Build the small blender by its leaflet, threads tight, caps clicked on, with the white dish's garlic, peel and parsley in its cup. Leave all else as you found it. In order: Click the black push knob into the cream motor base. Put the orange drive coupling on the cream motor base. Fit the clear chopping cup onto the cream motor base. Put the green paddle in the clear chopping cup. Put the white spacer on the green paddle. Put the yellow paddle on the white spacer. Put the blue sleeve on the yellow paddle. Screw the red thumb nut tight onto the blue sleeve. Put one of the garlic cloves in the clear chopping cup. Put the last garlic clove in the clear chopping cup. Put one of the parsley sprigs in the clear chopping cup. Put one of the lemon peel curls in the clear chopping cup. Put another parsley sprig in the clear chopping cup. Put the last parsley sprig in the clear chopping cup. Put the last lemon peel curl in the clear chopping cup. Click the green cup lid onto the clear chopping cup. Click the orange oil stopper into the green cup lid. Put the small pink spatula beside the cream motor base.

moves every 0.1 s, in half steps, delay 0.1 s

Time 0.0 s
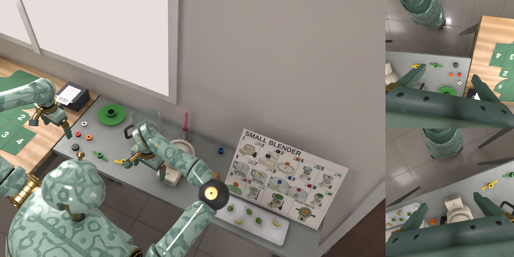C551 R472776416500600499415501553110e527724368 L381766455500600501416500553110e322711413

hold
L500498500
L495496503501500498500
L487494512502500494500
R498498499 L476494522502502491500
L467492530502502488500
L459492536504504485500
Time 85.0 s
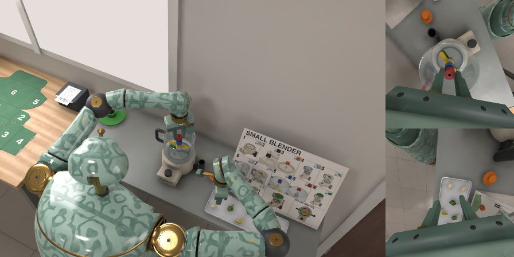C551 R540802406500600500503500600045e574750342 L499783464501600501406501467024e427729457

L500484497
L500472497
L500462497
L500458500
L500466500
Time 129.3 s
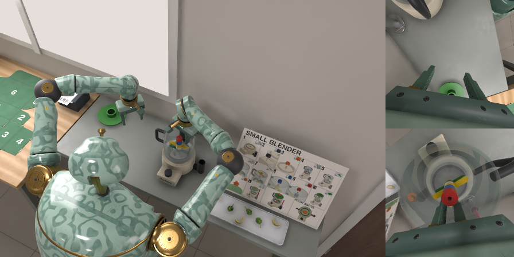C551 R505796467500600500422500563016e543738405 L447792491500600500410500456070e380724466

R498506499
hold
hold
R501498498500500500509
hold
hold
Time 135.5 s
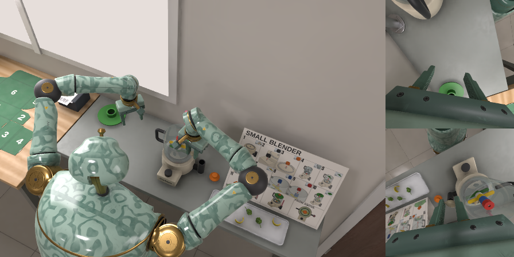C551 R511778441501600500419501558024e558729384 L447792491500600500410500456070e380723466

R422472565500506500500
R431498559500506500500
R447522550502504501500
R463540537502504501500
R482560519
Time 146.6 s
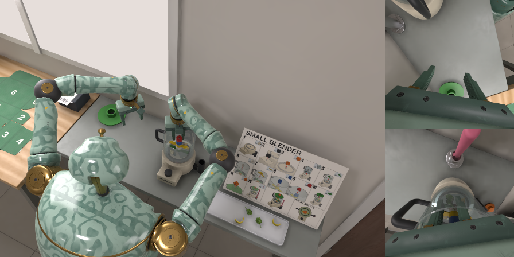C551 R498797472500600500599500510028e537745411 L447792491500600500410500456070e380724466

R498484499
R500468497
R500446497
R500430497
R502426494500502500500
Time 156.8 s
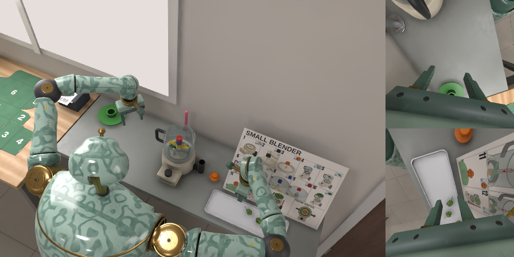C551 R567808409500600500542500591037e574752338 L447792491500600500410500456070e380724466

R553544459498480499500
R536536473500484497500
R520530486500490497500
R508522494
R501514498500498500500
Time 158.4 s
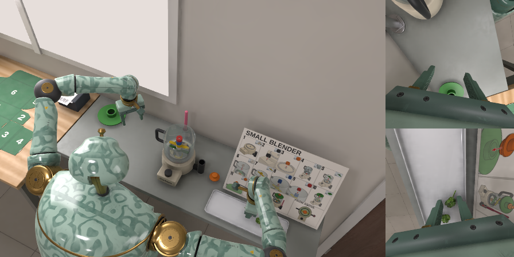C551 R574827402500600500529500596031e573758330 L447792491500600500410500456070e380724466

R498502499500500500497
hold
R501498498500500500497
hold
R500498500500500500497
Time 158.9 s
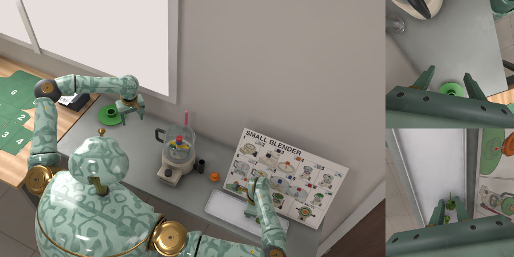C551 R574827402500600500529500596025e574758330 L447792491500600500410500456070e380724466

hold
hold
R498488499
R497474500500500500497
R488458511500496500496
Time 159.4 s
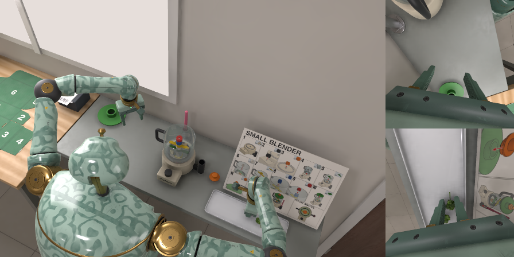C551 R574826402500600500529500596022e573758330 L447792491500600500410500456070e380724466

R474446525500492500500
R454438545500490500500e508468543
R440430562500490500500
R429428571500488500500
R424428574500488500500
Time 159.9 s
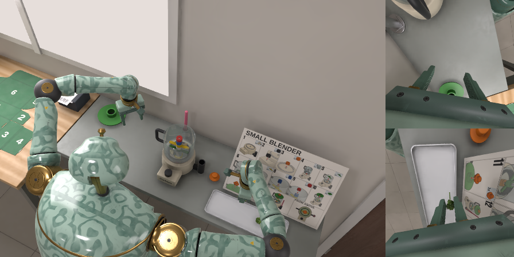C551 R564811412500600500522500598019e574752338 L447792491500600500410500456070e380724466

R422428576500488500500
R422428576502488501500
R422428576502486501500
R422428576502484501500
R421430574500484500500
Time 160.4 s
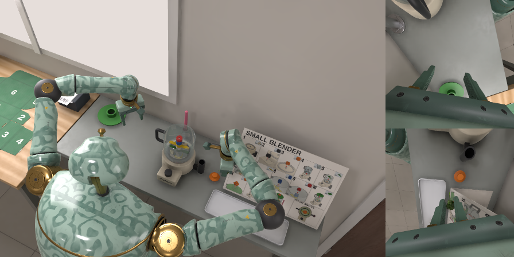C551 R544792431501600500510500600020e571741362 L447792491500600500410500456070e380724466

R420432576500484500500
R418436578502482501500
R420442579502478501500
R420452579502476501500
R421466574500476500500
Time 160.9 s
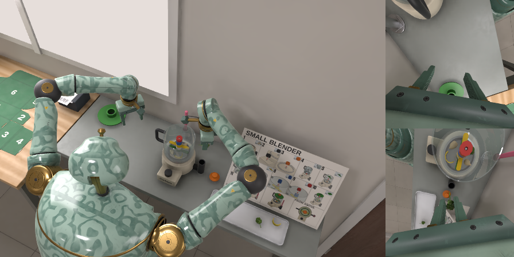C551 R523776451500600500493500600020e558729385 L447792491500600500410500456070e380724466

R430492567500476500500
R446516554503476500500
R469540534503482500500
R486556517502490501500
R496564505502494501500
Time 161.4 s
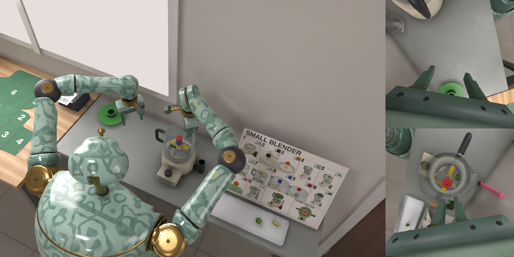C551 R508778465501600500474501597020e543728401 L447792491500600500410500456070e380724466

R500564500
R500552497
R498536499
R498516499
hold
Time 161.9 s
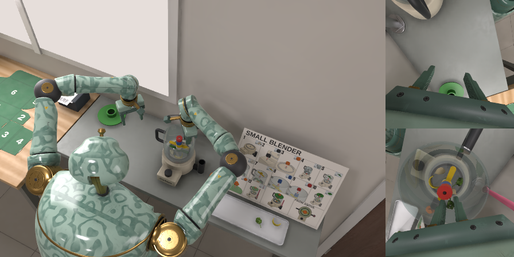C551 R508792465500600500473500596019e545736403 L447792491500600500410500456070e380724466

R501500498
hold
hold
hold
R498498499500500500509
hold
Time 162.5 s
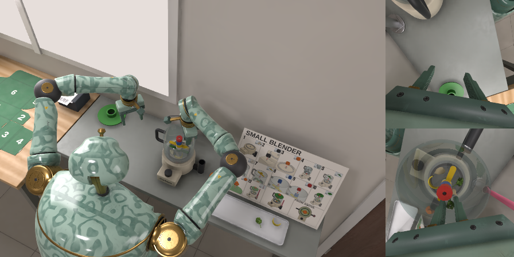C551 R508792465500600500473500596021e545737403 L447792491500600500410500456070e380724466

hold
hold
R501492498
R501478498
R498460499
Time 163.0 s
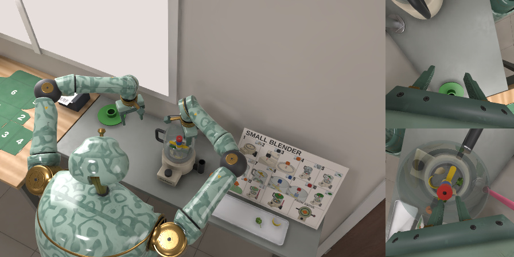C551 R508791465500600500473500596028e545736403 L447792491500600500410500456070e380724466

R498442499
R505436491500506500500
R515440479500518500500
R531454461500530500500
R549470445500536500500
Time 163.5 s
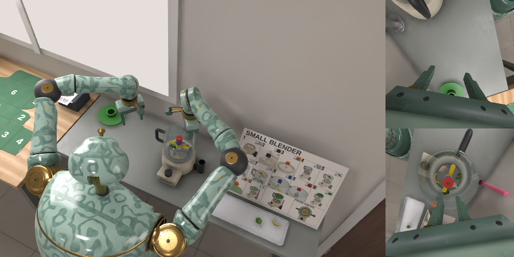C551 R511776461500600500484500599028e546728398 L447792491500600500410500456070e380724466

R565492429500538500504
R577514419500536500500
R584530414498534499500
R584540414497528500500
R581546417497524500505
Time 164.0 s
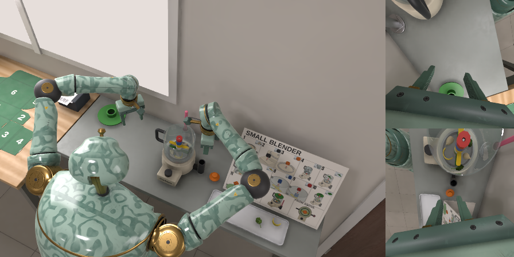C551 R529779444500600501512499599032e560730382 L447792491500600500410500456070e380724466

R583550418500522500500
R584552419498520499500
R583554418498520499500
R581556420498518499500
R581556420498516499500
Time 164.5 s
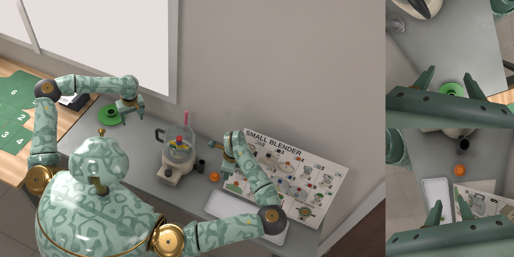C551 R550792423500600500531500595037e572740357 L447792491500600500410500456070e380724466

R582556422498514499500
R582558422500514500500
R580558424500514500500
R578556424498514499500
R571552432498514499500
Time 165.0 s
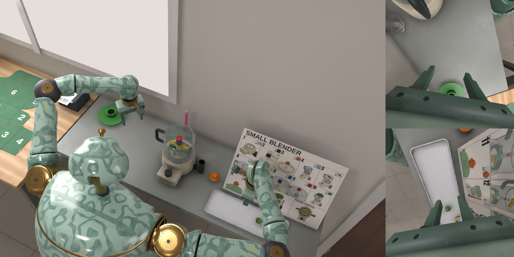C551 R572807404500600501543499590037e574753333 L447792491500600500410500456070e380724466

R561546441498512499500
R548536456498510499500
R534530469498508499500
R520524480498506499500
R508518491
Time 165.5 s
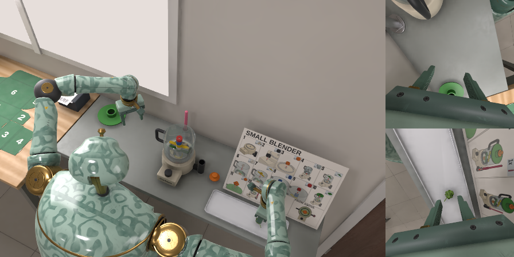C551 R585818392500600500552500585037e571759321 L447792491500600500410500456070e380724466

R501512498
R499506502
hold
R498500499
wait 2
R493506502502500501500
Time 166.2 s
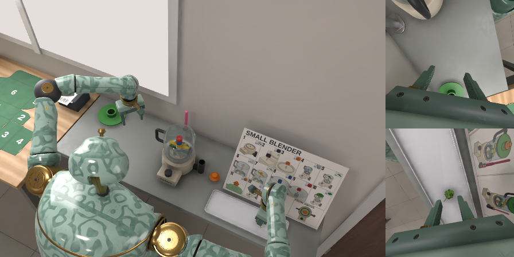C551 R585820392500600499552500585037e571759321 L447792491500600500410500456070e380724466

R488516505
R486524507
R489528507501502498497
R493524505501502498496
R497516500
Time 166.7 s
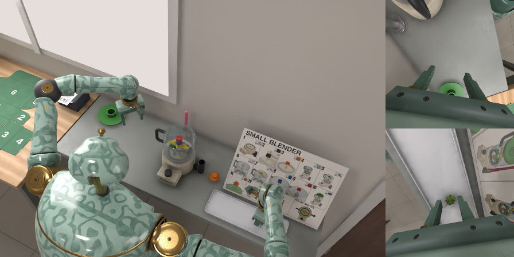C551 R583825393500600500553500585035e571760322 L447792491500600500410500456070e380724466

R500506500502500501497
hold
R500500500500500500497
hold
R498500499500500500497
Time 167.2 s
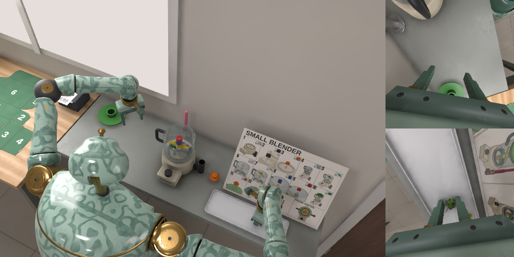C551 R583827393500600501553500585027e571760322 L447792491500600500410500456070e380724466

R498498499
hold
hold
R500500500500500500497
R500500500500500500496
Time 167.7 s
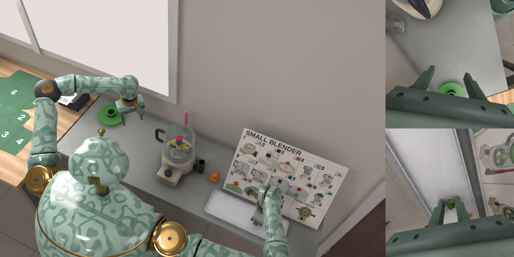C551 R583827393500600501553500585023e571760322 L447792491500600500410500456070e380724466

hold
hold
R498488499500500500497
R497474500500500500496
R485464511500502500509
R469458524500504500497
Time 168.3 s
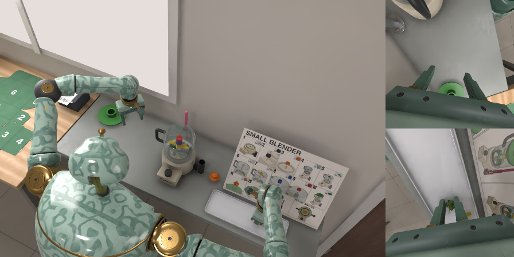C551 R582825393500600501553500585020e571760322 L447792491500600500410500456070e380724466

R448448540500506500509
R433440554500508500500
R421436562500508500500e513462561 Le500500500
R417434566500508500500e510454572
R417432566502510501500e505454578
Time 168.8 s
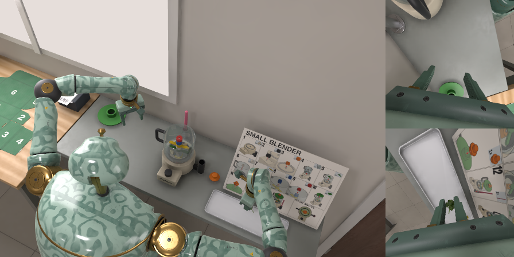C551 R569811404500600500558500582020e574755331 L447792491500600500410500456070e380724466

R415436566500510503500e502458581
R412436567502510501500e494452587
R413436568502508501500e489452587
R413438568502510501500
R413440568502512501500
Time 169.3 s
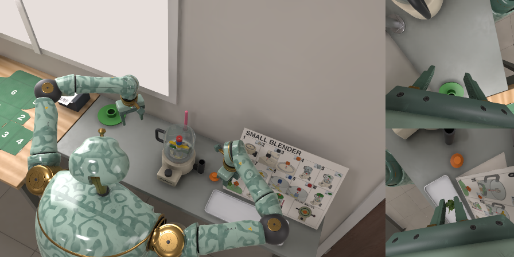C551 R544793423500600500565499576020e572740358 L447792491500600500410500456070e380724466

R412442570502512501500
R409444570502512501500
R409448570500516500500
R409452570500518500500
R413462568502522501500
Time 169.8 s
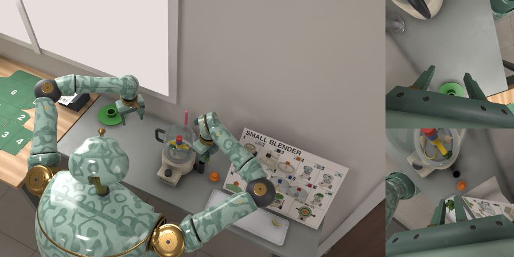C551 R523780439501600500573499568020e563731378 L447792491500600500410500456070e380724466

R420474563502524501500
R435492552502530501500
R451512539502532501500
R472536524502524501500
R489552509503514500500
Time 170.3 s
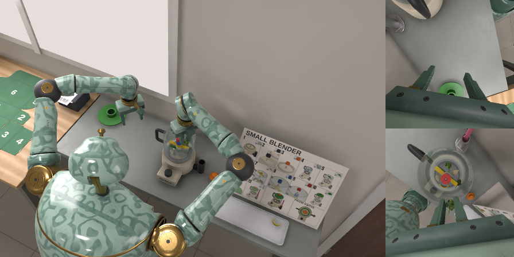C551 R503776454500600500588500547020e548729397 L447792491500600500410500456070e380724466

R499562502
R501562498500502500500
R501550498
R500534497
R498516499
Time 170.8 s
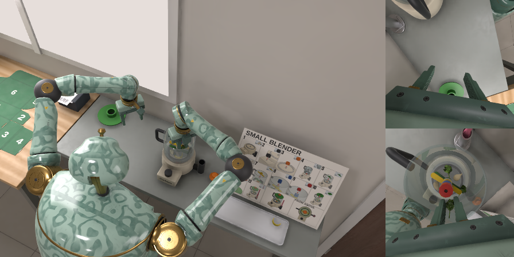C551 R503790455500600500590500543020e550737399 L447792491500600500410500456070e380724466

hold
hold
hold
R500498497500500500510
R500498497500500500509
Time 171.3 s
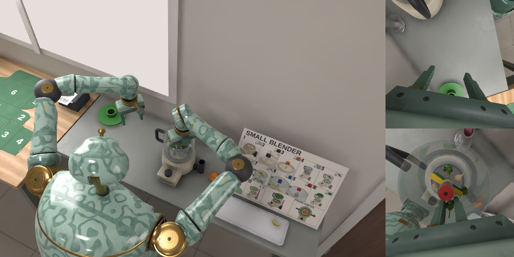C551 R503792454500600500590500543030e550738399 L447792491500600500410500456070e380724466

hold
hold
R500492500
R500478500
R498458499
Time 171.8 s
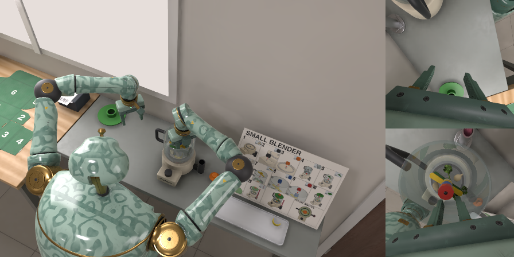C551 R503790454500600500590500543029e550737399 L447792491500600500410500456070e380724466

R498440499
R509434492500506500500
R527440481500516500500
R550458463500528500505
R574478447500536500500
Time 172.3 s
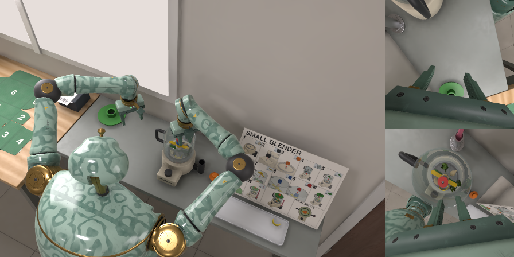C551 R506777452500600501593500536029e550730396 L447792491500600500410500456070e380724466

R593498434500538500500
R601516428500538500500
R602530426498536499504
R602540429498532499500
R601544428498530499500
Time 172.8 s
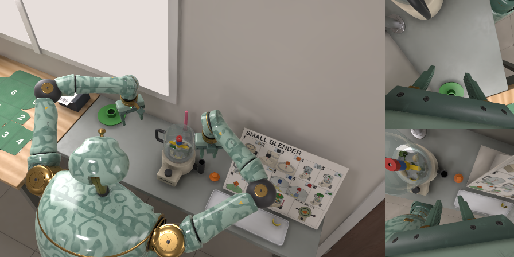C551 R533780434500600501600500502038e567735370 L447792491500600500410500456070e380724466

R601548428500528500500
R601550428498526499504
R601552428498524499500
R599552430498524499500
R599554430498524499500
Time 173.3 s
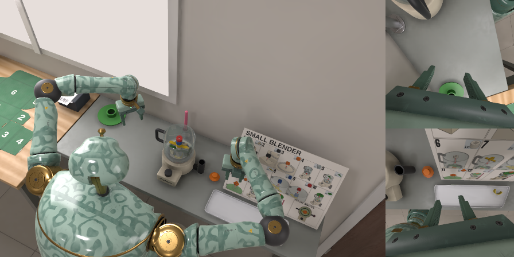C551 R559793416500600501598500478042e574746345 L447792491500600500410500456070e380724466

R599554430498522499506
R599554430498522499500
R599554430498522499500
R598552431498520499500
R590550437500520497500
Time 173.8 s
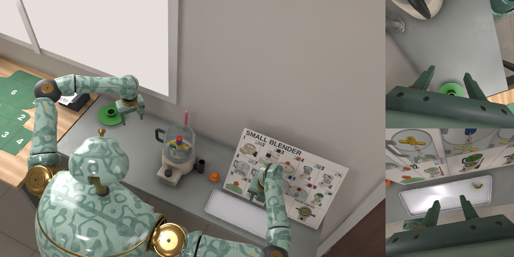C551 R585807399500600500591500459048e573756328 L447792491500600500410500456070e380724466

R576544444500518497500
R560540457500516497500
R542536470500514500500
R524530484500510500500
R511522493
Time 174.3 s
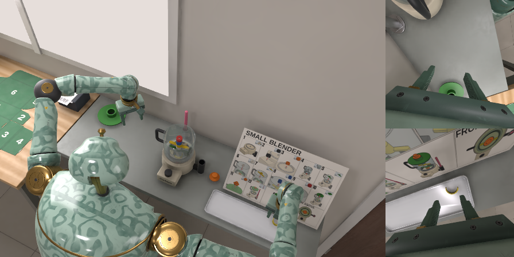C551 R599817390500600500585501448048e571759323 L447792491500600500410500456070e380724466

R501514498
hold
R499502502
R500500500
hold
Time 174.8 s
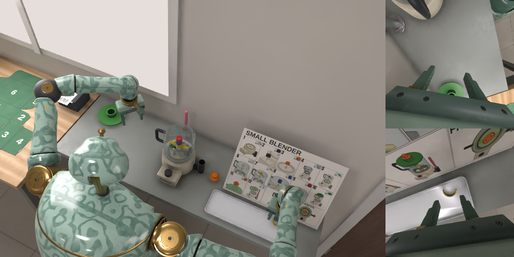C551 R599820390500600500585500447048e571759323 L447792491500600500410500456070e380724466

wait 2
R498490499
R498482499500500500505
R498472499
R500470500500498500507
R503480503
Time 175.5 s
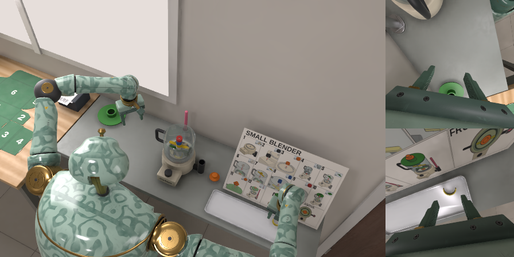C551 R599817389500600500585500447053e571759322 L447792491500600500410500456070e380724466

R506496502
R506508502
R502512501
hold
R498502499
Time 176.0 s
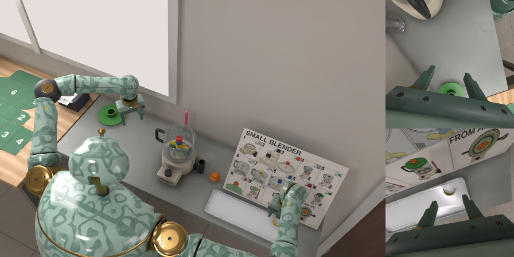C551 R600816390500600500585500448059e572759323 L447792491500600500410500456070e380724466

hold
hold
R500492503500502500500
R500482506500506500512
R499472504500512500500
R496468502500516500500
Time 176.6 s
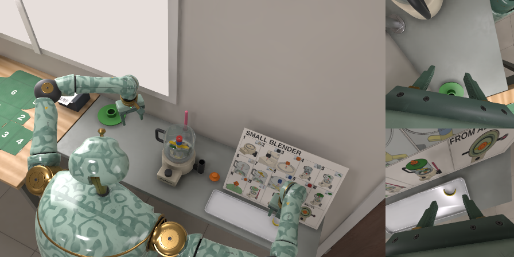C551 R600815391500600500584500446071e572758324 L447792491500600500410500456070e380724466

R495482496500516500500
R496500492500512500500
R499512492
R498514496499502502500
R498510499
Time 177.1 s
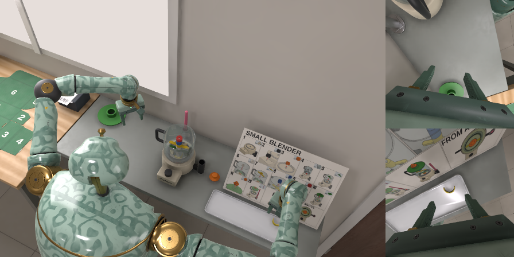C551 R600812390500600500578500437071e572758323 L447792491500600500410500456070e380724466

R500504500
hold
hold
hold
R497492500
R496484499501500498504
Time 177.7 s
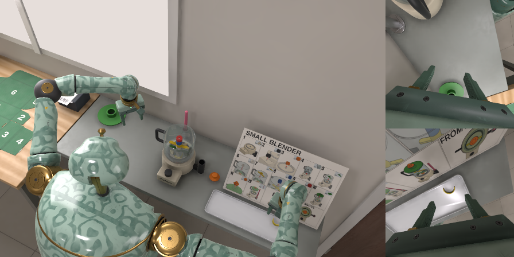C551 R600813390499600500578500437071e572758323 L447792491500600500410500456070e380724466

R496472499
R496468499500500500506
R500478500
R506496502
R504508501
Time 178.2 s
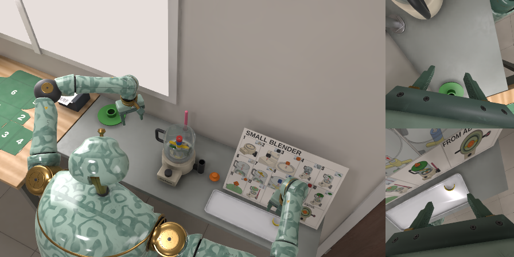C551 R599808390500600500578500437081e572758323 L447792491500600500410500456070e380724466

R501512498
R500508497501500498500
hold
hold
R500498500
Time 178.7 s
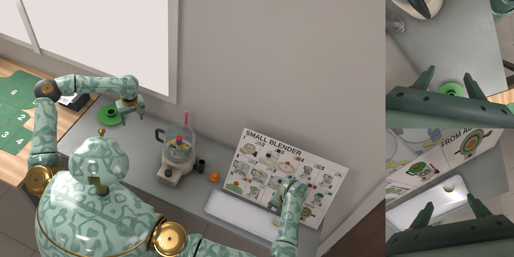C551 R600810390500600500578500437081e572758323 L447792491500600500410500456070e380724466

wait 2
R502492501
R504482501500500500505
R504472501
R503468500500500500506
R497480497
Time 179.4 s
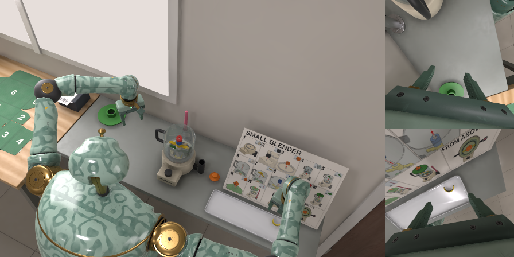C551 R601805390500600500578500437092e572757324 L447792491500600500410500456070e380724466

R493496496499500502500
R494508498
R497512500
hold
R498502499
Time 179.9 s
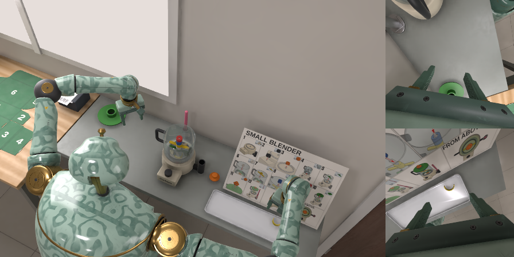C551 R600806390500600500578500437092e572757324 L447792491500600500410500456070e380724466

R498500499
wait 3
R503486500
R503476500500502500511
R500472500
R494478498500500497500
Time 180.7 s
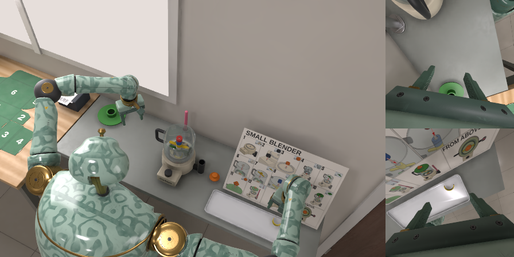C551 R600804390500600500577500437100e572757324 L447792491500600500410500456070e380724466

R494494498
R497508497
R500510497
R501504498
hold
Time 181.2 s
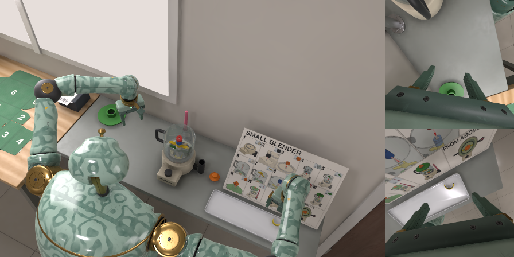C551 R600803390501600500578499437103e572757323 L447792491500600500410500456070e380724466

hold
R496488499
R496478499502500501507
R498474499
R503480500500500503500
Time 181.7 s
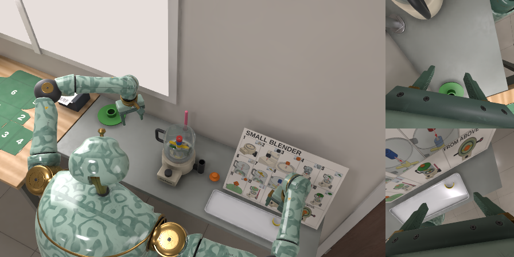C551 R599800390500600500577500437110e572757323 L447792491500600500410500456070e380724466

R504496501
R503508500
R500510500
R498506499
hold
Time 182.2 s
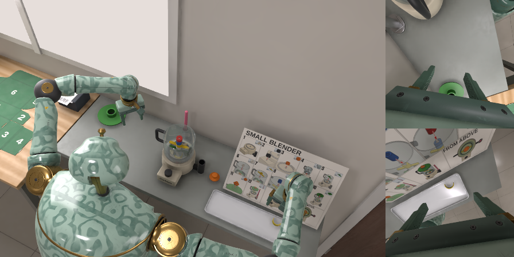C551 R600800390499600500577501437110e572757324 L447792491500600500410500456070e380724466

hold
hold
R498506499500500500497
R498518499
R500536497498500499497
R500548497
